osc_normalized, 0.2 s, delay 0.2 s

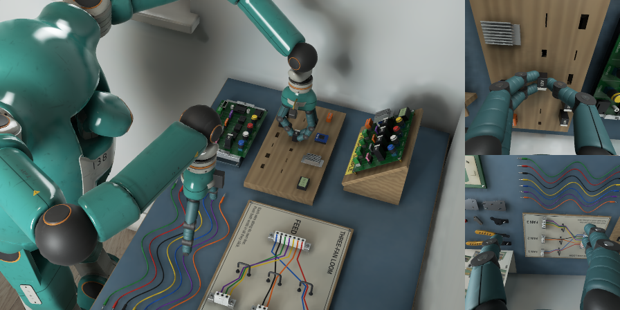R 401 -179 262, 0 0 -100, 0 100 0, 126, tips 0 -75 146, 12 74 147, -12 74 147. L 513 379 43, 4 -1 -100, -100 9 -4, 9, tips 0 13 145, 12 -13 146, -12 -13 146. Base. Camera 654 -1151 1357, -14 72 -68, 97 24 5

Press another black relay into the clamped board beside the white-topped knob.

[0.000, 0.000, 0.000, 0.000, 0.000, 0.000, -1.00, 0.000, 0.000, 0.000, 0.000, 0.000, 0.000, 0.000, 0.000, 0.000, -0.029, -0.006, 0.076, 0.000, 0.000, 0.000, 1.00, 0.000, 0.000, 0.000, 0.000, 0.000, 0.000, 0.000, 0.000, 0.000, 0.000, 0.000, 0.000]
